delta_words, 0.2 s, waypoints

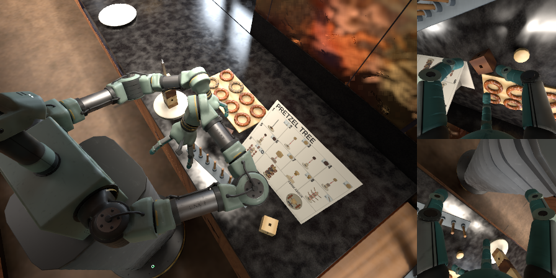R -123 767 390, -42 90 -15, -71 -22 67, 142, tips 0 -82 147, 71 41 147, -71 41 147. L 41 871 592, 32 93 -18, -81 37 45, 75, tips 0 28 146, 47 -27 147, -47 -27 146. Base. Camera 1888, 1 87 50, 100 -1 0

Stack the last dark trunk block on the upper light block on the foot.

R right 0 L right 14 down 8 near 1 cw 1 open 1t500500500i500500500m500500500 B500500500
